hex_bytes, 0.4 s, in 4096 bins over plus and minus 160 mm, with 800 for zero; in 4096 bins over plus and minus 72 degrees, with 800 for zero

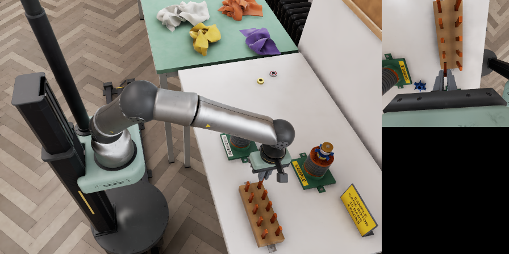R 227 864 475, 0 100 0, -98 0 -21, 7. Base. Camera 976, 0 79 61, 100 0 0

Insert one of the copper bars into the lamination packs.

5E47C0449804803643FFF800800800
